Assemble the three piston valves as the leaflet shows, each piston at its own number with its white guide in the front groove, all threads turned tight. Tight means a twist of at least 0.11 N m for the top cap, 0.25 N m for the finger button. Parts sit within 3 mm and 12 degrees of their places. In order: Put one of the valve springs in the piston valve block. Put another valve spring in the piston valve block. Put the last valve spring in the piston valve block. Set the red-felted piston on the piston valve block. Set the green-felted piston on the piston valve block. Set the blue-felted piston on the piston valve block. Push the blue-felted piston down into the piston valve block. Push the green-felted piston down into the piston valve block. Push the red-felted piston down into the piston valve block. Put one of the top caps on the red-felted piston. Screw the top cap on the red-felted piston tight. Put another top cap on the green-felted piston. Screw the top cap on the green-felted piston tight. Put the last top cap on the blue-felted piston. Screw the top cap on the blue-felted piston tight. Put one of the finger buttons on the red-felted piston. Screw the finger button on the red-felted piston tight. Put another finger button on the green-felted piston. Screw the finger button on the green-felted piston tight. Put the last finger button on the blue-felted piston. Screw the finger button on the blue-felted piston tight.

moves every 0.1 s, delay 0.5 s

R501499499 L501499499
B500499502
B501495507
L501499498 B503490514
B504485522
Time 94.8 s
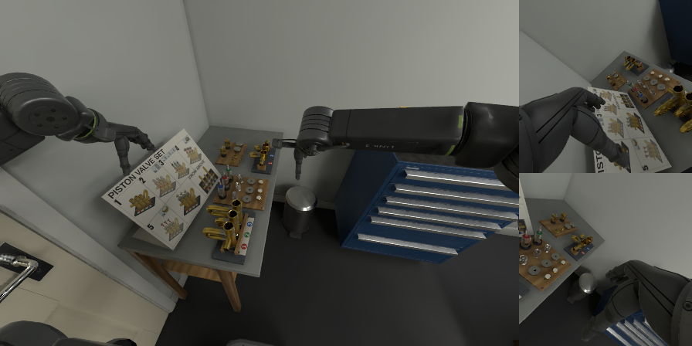C543 R528592354500600500515500599081t513490603i518589604m503590605r489590602l476588586e587532289 L423574340500600500485500401080t513510603i518411604m503410605r489410602l476412586e374552260

B505480529
B506475536
B508470543
B510466549
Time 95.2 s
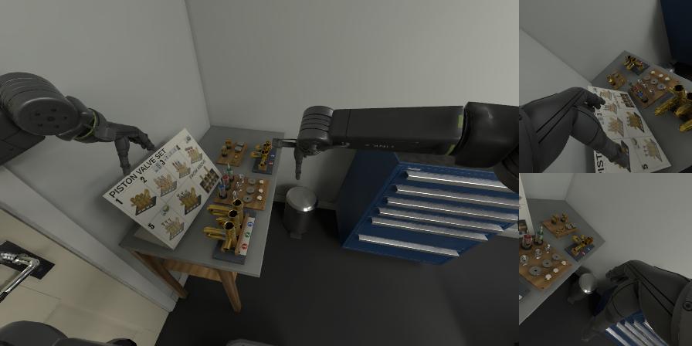C543 R528591354500600500515500599081t513490603i518589604m503590605r489590602l476588586e588532289 L424574340500600500485500401080t513510603i518411604m503410605r489410602l476412586e375551261

B511462555
B512459561
B513455566
B514452571
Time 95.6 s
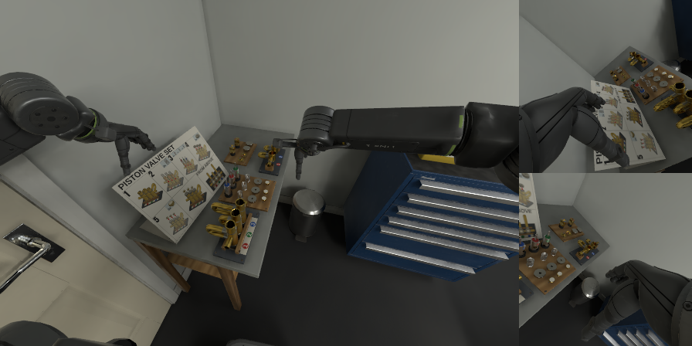C543 R528591354500600500515500599081t513490603i518589604m503590605r489590602l476588586e588532289 L424574340500600500485500401080t513510603i518411604m503410605r489410602l476412586e374551261

B516449575
B517446579
B517444582
B518443585
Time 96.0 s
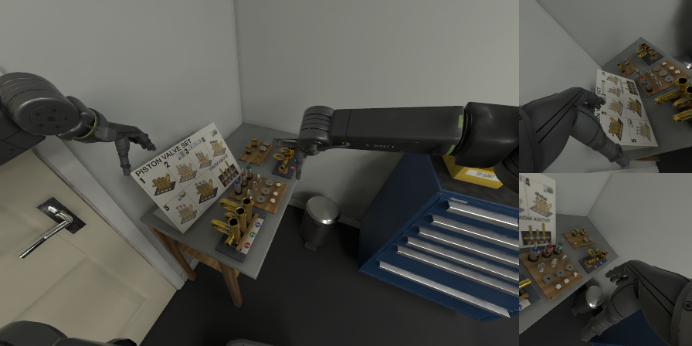C543 R528591354500600500515500599081t513490603i518589604m503590605r489590602l476588586e588532289 L424574340500600500485500401080t513510603i518411604m503410605r489410602l476412586e374551261

B519442587
B519440588
B519440589
B519440589
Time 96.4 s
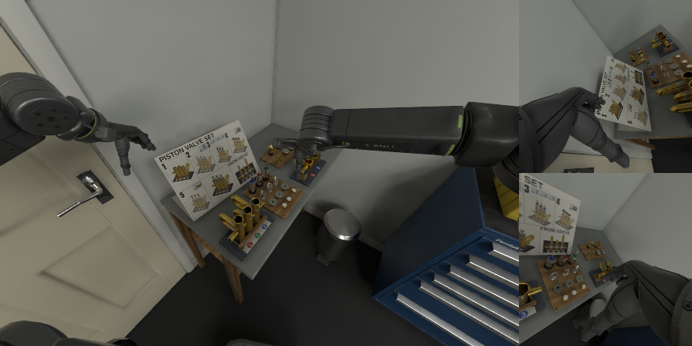C543 R528591354500600500515500599081t513490603i518589604m503590605r489590602l476588586e587532289 L424574340500600500485500401080t513510603i518411604m503410605r489410602l476412586e374551261

B519440588
B518441587
B518442585
B518444583
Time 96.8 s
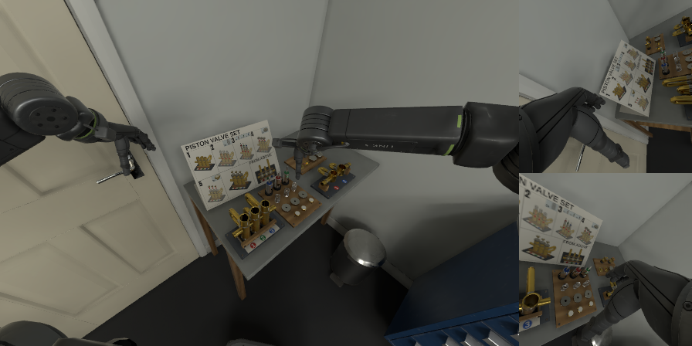C543 R528591354500600500515500599081t513490603i518589604m503590605r489590602l476588586e587532289 L424574340500600500485500401080t513510603i518411604m503410605r489410602l476412586e374552261

B517446580
B516448577
B515451572
B514454568
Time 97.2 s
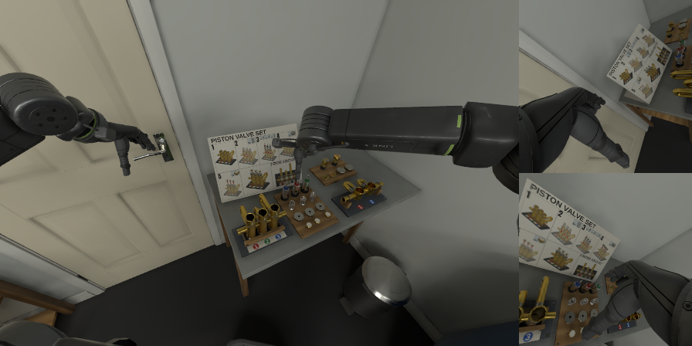C543 R528591354500600500515500599081t513490603i518589604m503590605r489590602l476588586e587532290 L423574340500600500485500401080t513510603i518411604m503410605r489410602l476412586e374552261

B512457563
B511461557
B510465551
B509469545
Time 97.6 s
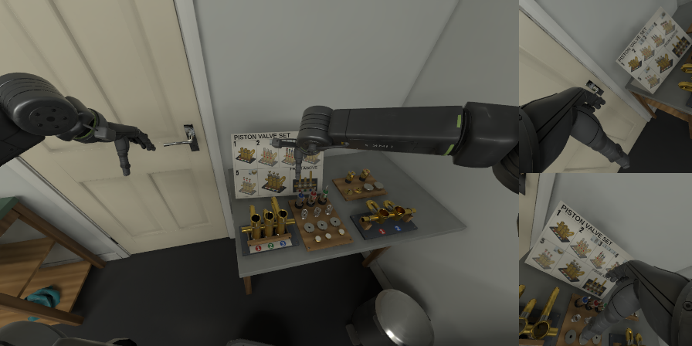C543 R528591354500600500515500599081t513490603i518589604m503590605r489590602l476588586e587532289 L423574340500600500485500401080t513510603i518411604m503410605r489410602l476412586e374552261

B507474539
B505479531
B504484524
B503488517
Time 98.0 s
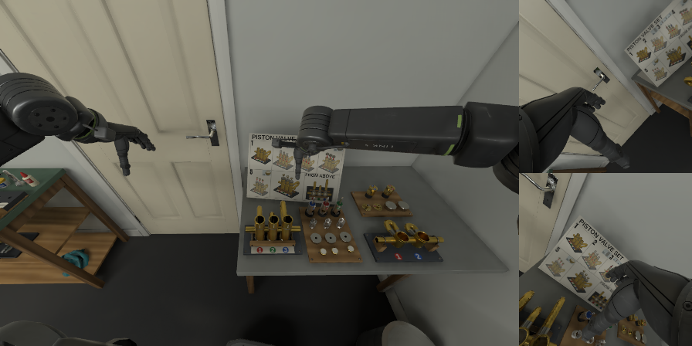C543 R528591354500600500515500599081t513490603i518589604m503590605r489590602l476588586e587532289 L423574340500600500485500401080t513510603i518411604m503410605r489410602l476412586e373552261

B502493510
hold
hold
hold
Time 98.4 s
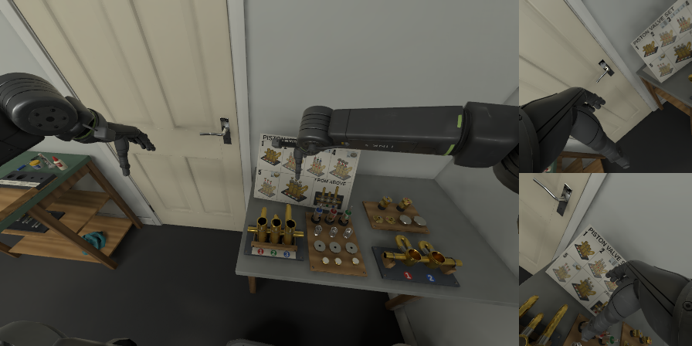C543 R528592354500600500515500599081t513490603i518589604m503590605r489590602l476588586e587532289 L423574339500600500485500401080t513510603i518411604m503410605r489410602l476412586e373552260

hold
hold
hold
hold
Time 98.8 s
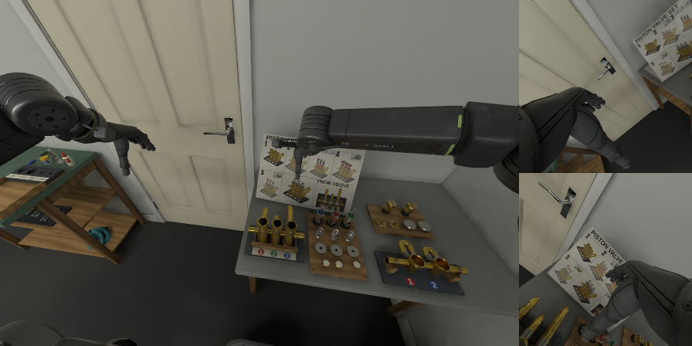C543 R528591354500600500515500599081t513490603i518589604m503590605r489590602l476588586e587532289 L423574339500600500485500401080t513510603i518411604m503410605r489410602l476412586e374552260

hold
Re499503500 Le501502502
Re499506499 Le501505503
R501498499e499508498 L501498498e502507504
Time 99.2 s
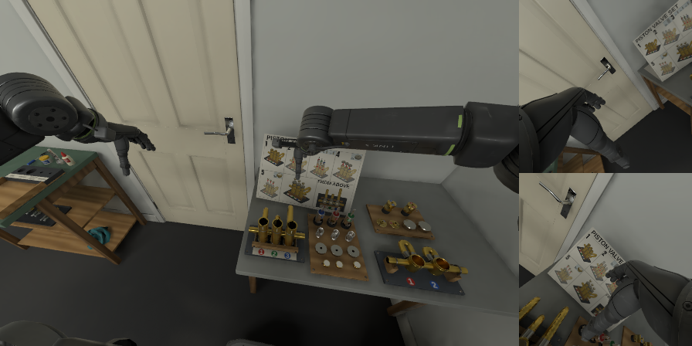C543 R528591354500600500515500599081t513490603i518589604m503590605r489590602l476588586e587532289 L424574340500600500485500401080t513510603i518411604m503410605r489410602l476412586e374552260

Re499509497 Le502508504
Re499511497 Le502509505
Re499512497 L501498499e502510505
Re499513497 Le503511506
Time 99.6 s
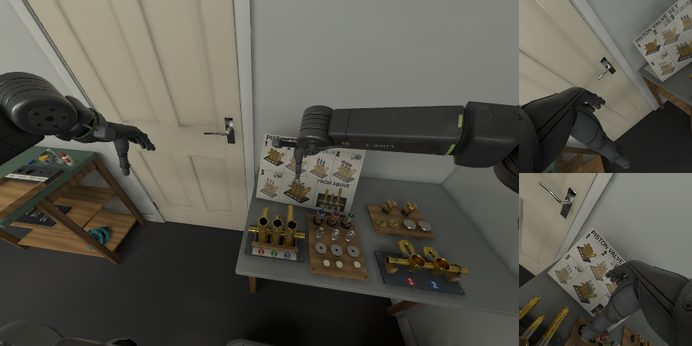C543 R528590354500600500515500599081t513490603i518589604m503590605r489590602l476588586e587532289 L423573340500600500485500401080t513510603i518411604m503410605r489410602l476412586e374551261

Re499514497 Le503510505
Re498515497 Le503507503
Re498515496 Le504504501
Re497516496 Le504503500
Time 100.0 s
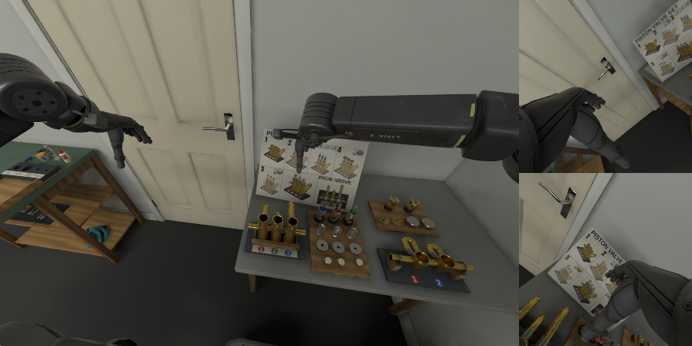C543 R528584354500600500515500599081t513490603i518589604m503590605r489590602l476588586e587529288 L423566339500600500485500401080t513510603i518411604m503410605r489410602l476412586e375548262

R501499498e497516497 L501499498e505503499
Re497515497 Le505502499
Re497514498 Le504502499
Re497512498 Le504502499
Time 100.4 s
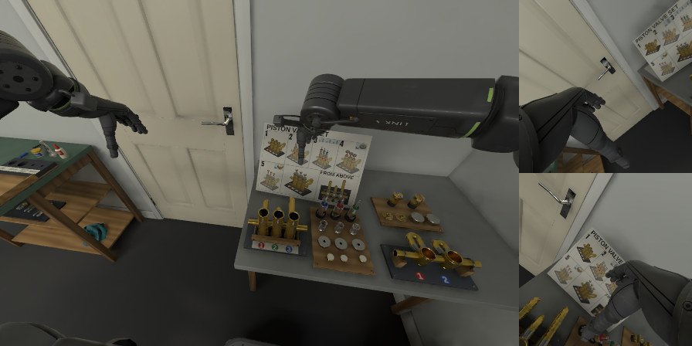C543 R528576354500600500515500599081t513490603i518589604m503590605r489590602l476588586e587526286 L424558340500600500485500401080t513510603i518411604m503410605r489410602l476412586e376544263

R501500499e497511499 Le504502499
Re498509499 L501500499
hold
hold
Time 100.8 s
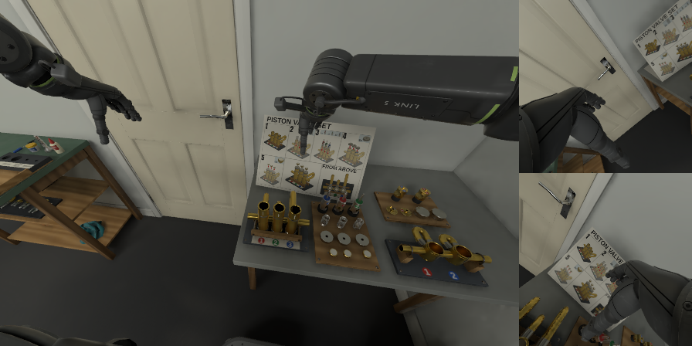C543 R528568354500600500515500599081t513490603i518589604m503590605r489590602l476588586e586522285 L424550340500600500485500401080t513510603i518411604m503410605r489410602l476412586e377537262

hold
hold
hold
Ri501500500r500491501l500498501
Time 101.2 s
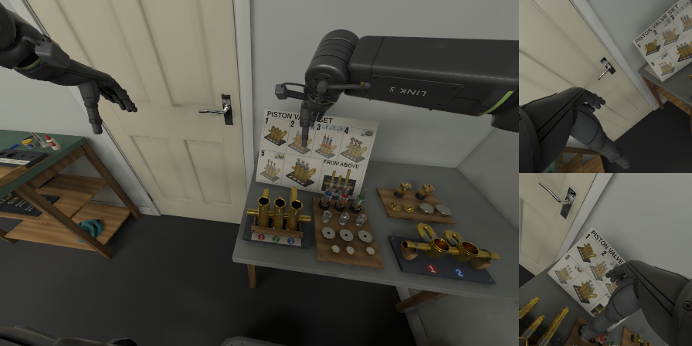C543 R528563354500600500515500599081t513490603i518589604m503590605r489590602l476588586e586521284 L423545340500600500485500401080t513510603i518411604m503410605r489410602l476412586e378533262

R501500498m501500500r500464495l502480506
Ri502500500m502500500r502446473l505455497
Rr502456456l506448473
Rl504467460
Rl502489468
Rl500500488
Rr500500498l501500498
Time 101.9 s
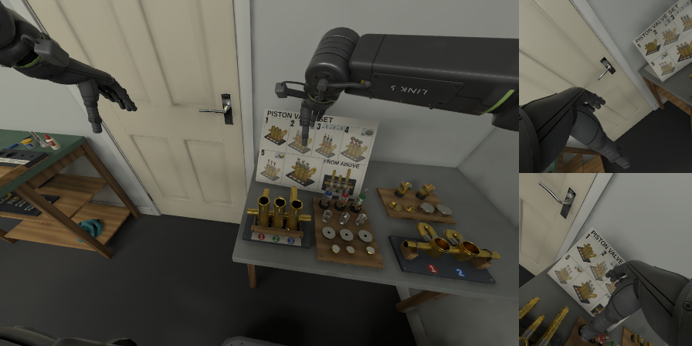C543 R528563354500600500515500599081t513490603i519589604m504590605r489566601l477576590e586521284 L423546340500600500485500401080t513510603i518411604m503410605r489410602l476412586e378533262

R500500499500500501500r500500498l500500498
R496501497499501504500
R490503495497503510500r500500498e498501500
R481505492495507517500e498500500
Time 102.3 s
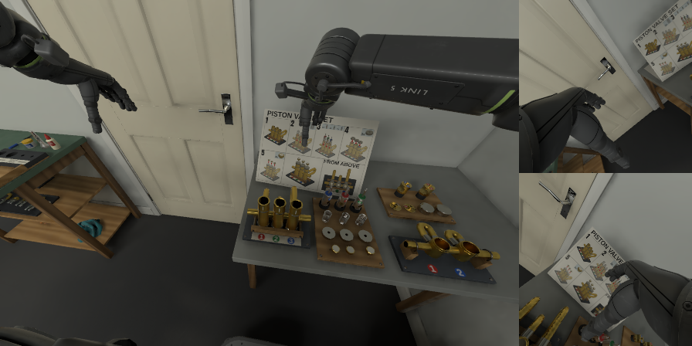C543 R528563354500600500515500599081t513489603i520589604m505590605r491533560l482532553e586521284 L423546340500600500485500401080t513510603i518411604m503410605r489410602l476412586e378533262

R473506488492511525500e497497499
R464506485489515532500r500501499e497497500
R457504482485520539500e498497499
R452500480480526546500e497497500
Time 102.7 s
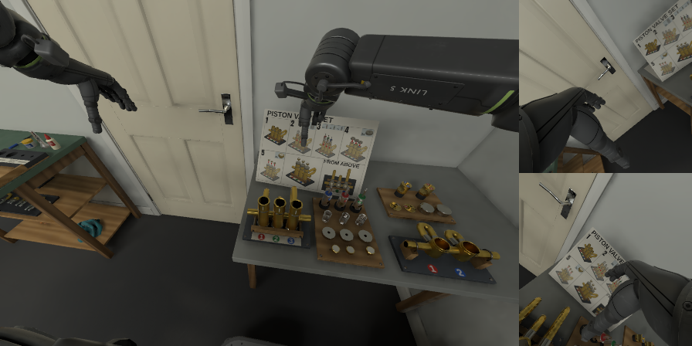C543 R527564354496600498516502599081t513489603i520589604m505590605r491533557l482532551e586521285 L423545340500600500485500401080t513510603i518411604m503410605r489410602l476412586e378533262

R449493481473533552500e498496499
R448486483466540556500e497496499
R451478489459546560500e497496499
R458472497452553562500e497495498
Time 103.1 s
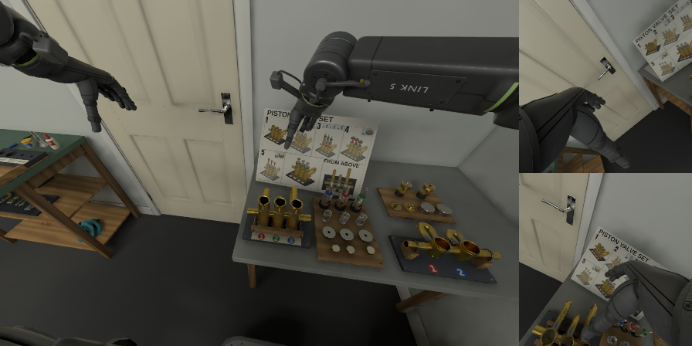C543 R514565349463592491528521594081t513489603i520589604m505590605r491533556l482532550e585519284 L423545340500600500485500401080t513510603i518411604m503410605r489410602l476412586e378532262

R468468507445558564500e497495498
R481468518437562566500e497495498 L501499498
R496473528432566567500
R513481537428568569500
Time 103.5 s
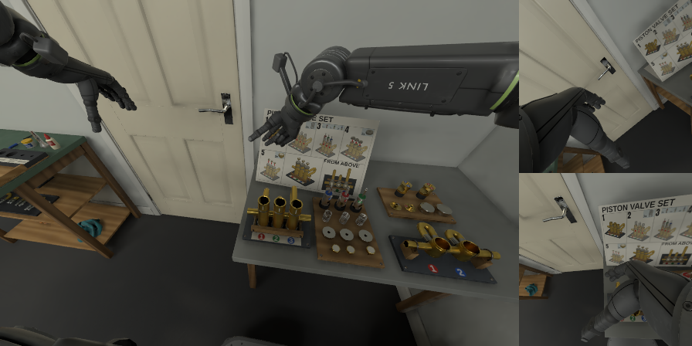C543 R495561344413548493534570563081t513489603i520589604m505590605r491534556l482532550e584517284 L423545340500600500485500401080t513510603i518411604m503410605r489410602l476412586e378532262

R529493541426570570500
R542506541427572572500
R554518536430574573500
R563529528435576573500e496493497
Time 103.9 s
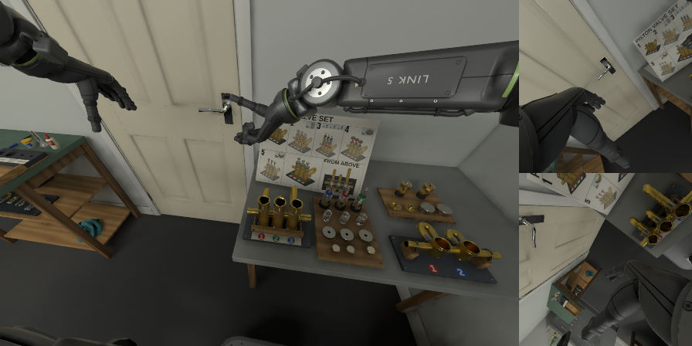C543 R486548350413490549483598490081t513489603i520589604m505590605r491534556l482532550e582515282 L423545340500600500485500401080t513510603i518411604m503410605r489410602l476412586e378532262

R569538516442578572500e496492496
R571543504450580568500e495491496
R571545492458582563500e494492497
R568545481466582556500e494493497
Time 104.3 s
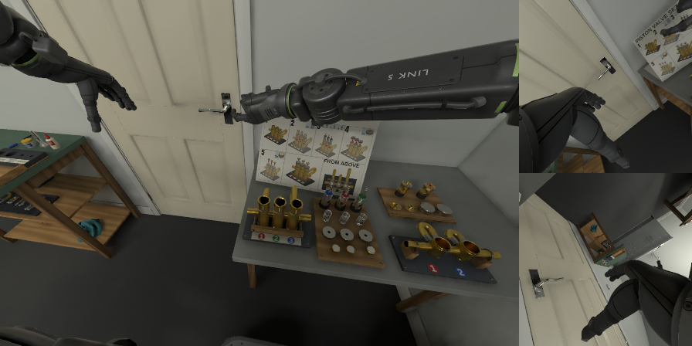C543 R499549366484515598406527480081t513489603i520589604m505590605r491534556l482532550e582513281 L423545340500600500485500401080t513510603i518411604m503410605r489410602l476412586e378532262

R564542471473580547500e494493497
R559538464479577538500e494494497
R553532459484572530500e494494498
R545526457487565522500e495495498
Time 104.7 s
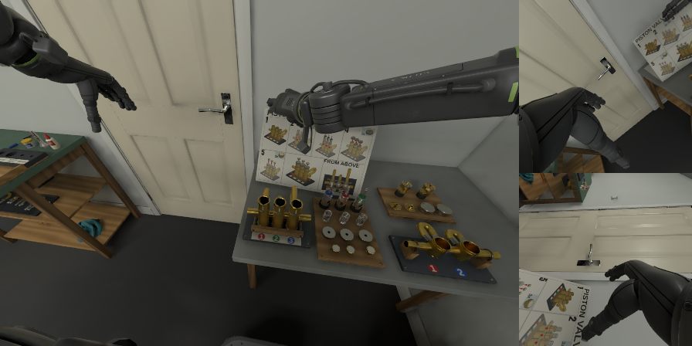C543 R524565369523577560435467568081t513489603i520589604m505590605r491534556l482532550e581510280 L423545340500600500485500401080t513510603i518411604m503410605r489410602l476412586e378533262

R537520458490557515500e495496499
R530515462492549510500e495497500
R523511468494539506500e496498501
R517507474495529503500e497499501
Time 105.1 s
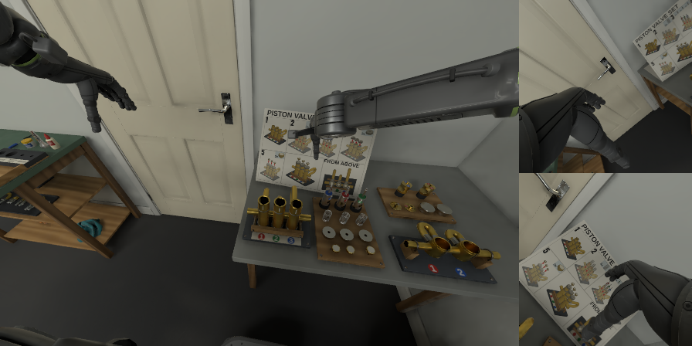C543 R543579358511598517530481593081t513489603i520589604m505590605r491534556l482532550e580508278 L423545340500600500485500401080t513510603i518411604m503410605r489410602l476412586e378532262

R510504482496519501500
hold
R503500496499504500500
R501500498
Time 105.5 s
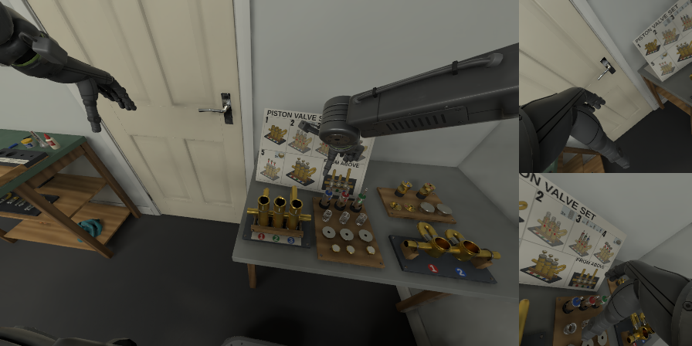C543 R554585345501600503580497560081t513489603i520589604m505590605r491534556l482532550e579507278 L423545340500600500485500401080t513510603i518411604m503410605r489410602l476412586e378533262

hold
hold
hold
hold
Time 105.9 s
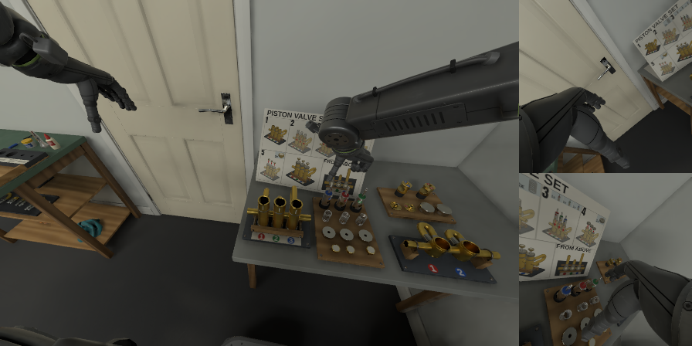C543 R556586340500600500589500546081t513489603i520589604m505590605r491534556l482532550e579506278 L423545340500600500485500401080t513510603i518411604m503410605r489410602l476412586e378533262

hold
R502499498
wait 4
R502510498t500504501i500493501m500496500
R502522498t500510501i500487501m500490500
R503540498t500511501i500486501m500488500
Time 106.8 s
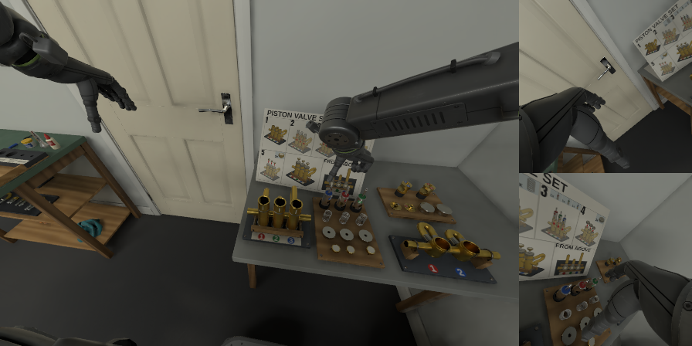C543 R557586340500600500589500546081t513489603i520589604m505590605r491534556l482532550e579506277 L423545340500600500485500401080t513510603i518411604m503410605r489410602l476412586e378533262

R503552498t500513500i500489500m500488500e495523521
R503562498t500512500i500489500m500488500e493529525
R503565497t500512500i500496500m500488500e497537526
R502560498t500506500i500496500m500495500e502542524
R502552498t499500500i500500499
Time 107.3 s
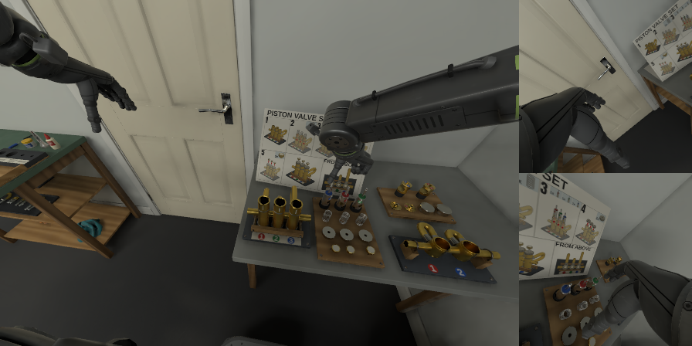C543 R557590340500600500589500546072t513496605i520579606m505583605r491534556l482532550e579509280 L423545340500600500485500401080t513510603i518411604m503410605r489410602l476412586e378533262

R501538498t500512499i500492499m500495499r500500499l500501499
R501526498t500501500i500498500m500497500l500501500e503523509
R500514499t501513498i500493500m500493499l500500499
Rt500496500i500502500m500501500l501500500
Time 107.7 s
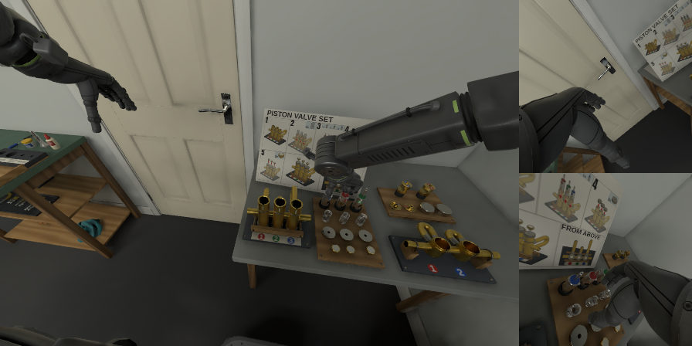C543 R558611339500600499589500546045t513510605i520569606m505568605r491534556l482532550e578520288 L423545340500600500485500401080t513510603i518411604m503410605r489410602l476412586e378533262

Ri500502500
hold
hold
Rt500499500
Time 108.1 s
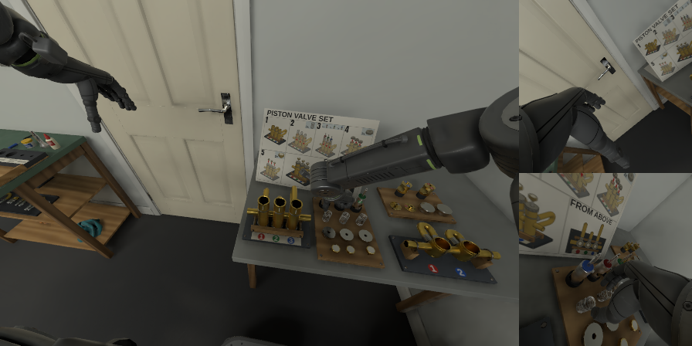C543 R558624339500600500589500546036t513516604i520564605m505565605r491534555l482533550e579529292 L423545340500600500485500401080t513510603i518411604m503410605r489410602l476412586e378533262

hold
hold
R501504499t500504500i500496500m500496500
R500509499t501513498i500494499m500494499
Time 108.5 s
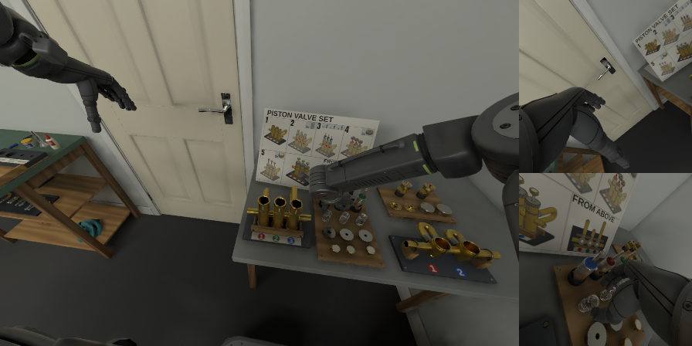C543 R558625339500600500589500546040t512513604i520565605m505566605r492534555l482533550e579530292 L423545340500600500485500401080t513510603i518411604m503410605r489410602l476412586e378533262

R500514499t500502500i500499500m500499500
R500515499t500506499i500497500m500497500
R500514499t502521494i499488498m500489497r500500498l500500499
R500512499t500504500i500498500m500498500r500500501l500500501e503513503
R501509498t500493502i500503501m500503501r500500501l500500501e505513502
R501507498t499487502i500506501m500505502l500500501e507513501
hold
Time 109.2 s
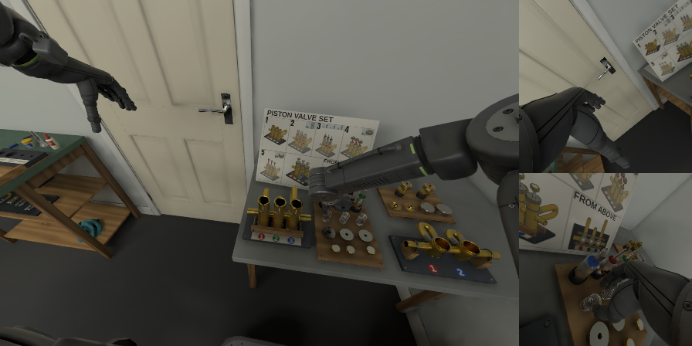C543 R558628339500600500589500546030t513520604i520562605m505562604r492534555l482533550e578533293 L423545340500600500485500401080t513510603i518411604m503410605r489410602l476412586e378533262

Rt500497500i500501500m500501500
hold
Rm500499500
Rt500501500
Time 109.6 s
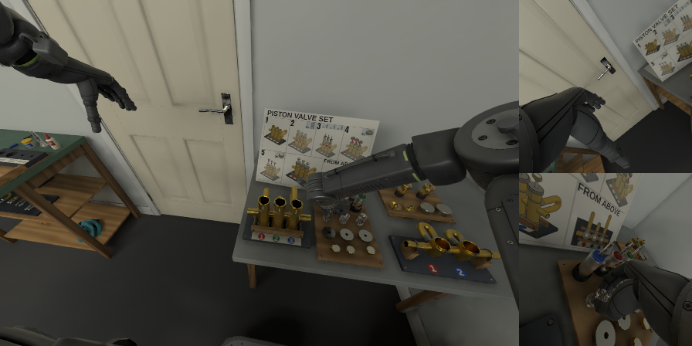C543 R558632339500600500589500546025t513522604i520560605m505560605r492534556l482533550e579536294 L423545340500600500485500401080t513510603i518411604m503410605r489410602l476412586e378533262

hold
Rt500505500i500495500m500495500
Rm500495500
Ri500495500m500495500
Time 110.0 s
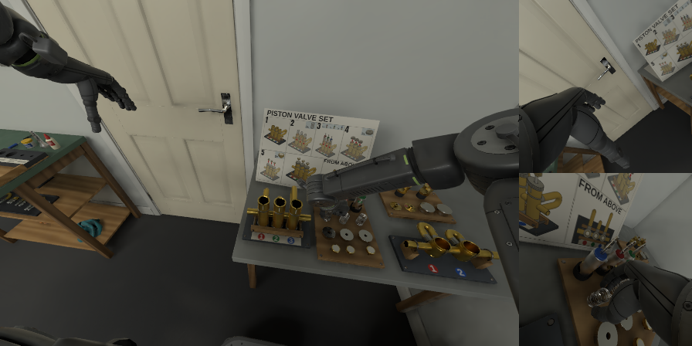C543 R558632339500600500589500546033t513517604i520562605m505562605r492534556l482533550e580537294 L423545340500600500485500401080t513510603i518411604m503410605r489410602l476412586e378533262

Rt500504500i500495500m500495500
Rt500504500i500495500m500495500
Rt500504500i500494500m500494500
Rt499500500i500498500m500499500
R501500499t500505499i500498499m500498499r500500499l500500499
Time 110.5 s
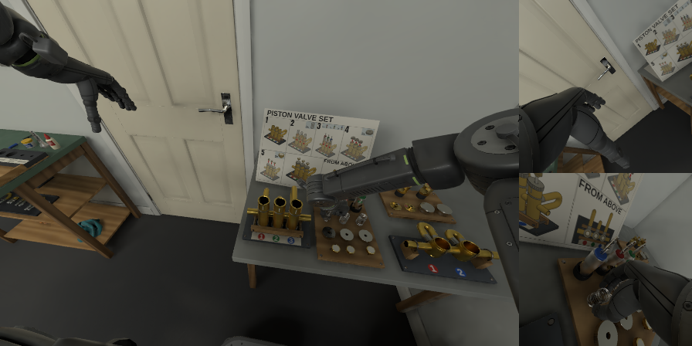C543 R558632339500600500589500546024t513521604i520558605m505557605r492534556l482533550e580537294 L423545340500600500485500401080t513510603i518411604m503410605r489410602l476412586e378533262

Rt501511497i499497498m500496497r500500498l500500498
Rt502514496i499495498m500494497r500500497l501500498
R501495499l501500498
R501486499t501512497i499494499m500494498r500500498l501501498
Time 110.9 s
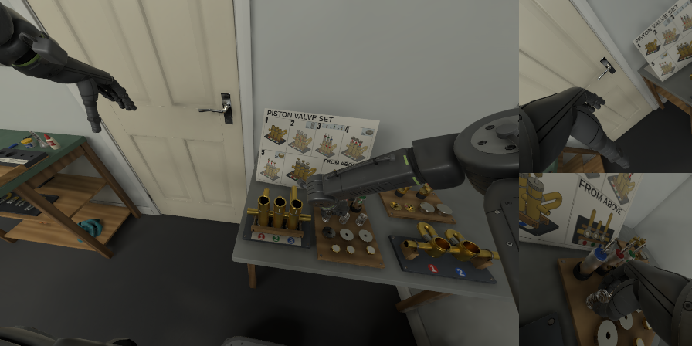C543 R558632339500600500589500546019t513522605i520553606m505553606r492534556l482533550e580537294 L423545340500600500485500401080t513510603i518411604m503410605r489410602l476412586e378533262

R499472499500498501500r500500498
R496457499500494501500i499493498r500500498l500500498
R489447498500489500500e506465484
R480441497500483500500r500500498l500500498e502462482
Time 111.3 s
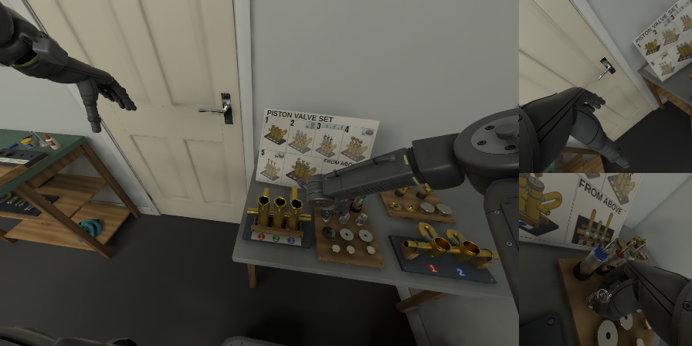C543 R558632339500600500589500546017t513524604i520553605m505553605r492534553l482533548e580537294 L423545340500600500485500401080t513510603i518411604m503410605r489410602l476412586e378533262

R470442496500479500500e497463483
R461446495500477500500
R453453494500477500500r500501498l500501498
R447460493500477500500
